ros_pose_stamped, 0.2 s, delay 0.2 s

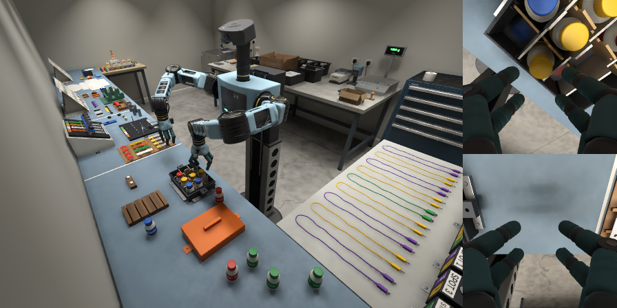R 385 -267 148, 0 0 -100, 1 -100 0, 41, tips 19 -29 131, 19 29 131, -19 28 131, -19 -28 131. L 333 6 104, 0 0 -100, 71 -70 0, 46, tips 19 32 131, 19 -31 131, -19 -27 131, -19 27 131. Base. Camera 723 778 768, -49 -65 -57, -79 62 -3
right_pose: {position: {x: 0.3853, y: -0.2674, z: 0.1479}, orientation: {x: -1.000, y: -0.003, z: 0.001, w: 0.002}}
right_gripper: {position: 0.0409}
right_thumb: {thumb_x: 0.0187, thumb_y: -0.0286, thumb_z: 0.1308}
right_index: {index_x: 0.0186, index_y: 0.0285, index_z: 0.1310}
right_middle: {middle_x: -0.0186, middle_y: 0.0278, middle_z: 0.1309}
right_ring: {ring_x: -0.0186, ring_y: -0.0281, ring_z: 0.1307}
left_pose: {position: {x: 0.3325, y: 0.0058, z: 0.1041}, orientation: {x: -0.923, y: -0.385, z: -0.002, w: 0.000}}
left_gripper: {position: 0.0458}
left_thumb: {thumb_x: 0.0186, thumb_y: 0.0315, thumb_z: 0.1311}
left_index: {index_x: 0.0186, index_y: -0.0305, index_z: 0.1313}
left_middle: {middle_x: -0.0186, middle_y: -0.0270, middle_z: 0.1315}
left_ring: {ring_x: -0.0186, ring_y: 0.0271, ring_z: 0.1313}
base: {forward: 0.0000, left: 0.0000, turn_left: 0.000}

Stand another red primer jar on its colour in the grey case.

right_pose: {position: {x: 0.3852, y: -0.2673, z: 0.1480}, orientation: {x: -1.000, y: -0.003, z: 0.001, w: 0.002}}
right_gripper: {position: 0.0407}
right_thumb: {thumb_x: 0.0187, thumb_y: -0.0291, thumb_z: 0.1308}
right_index: {index_x: 0.0186, index_y: 0.0284, index_z: 0.1310}
right_middle: {middle_x: -0.0186, middle_y: 0.0278, middle_z: 0.1306}
right_ring: {ring_x: -0.0186, ring_y: -0.0282, ring_z: 0.1306}
left_pose: {position: {x: 0.3596, y: 0.0794, z: 0.1293}, orientation: {x: -0.923, y: -0.385, z: -0.002, w: 0.001}}
left_gripper: {position: 0.0419}
left_thumb: {thumb_x: 0.0186, thumb_y: 0.0292, thumb_z: 0.1306}
left_index: {index_x: 0.0186, index_y: -0.0287, index_z: 0.1317}
left_middle: {middle_x: -0.0186, middle_y: -0.0283, middle_z: 0.1312}
left_ring: {ring_x: -0.0186, ring_y: 0.0287, ring_z: 0.1311}
base: {forward: 0.0001, left: 0.0000, turn_left: 0.000}
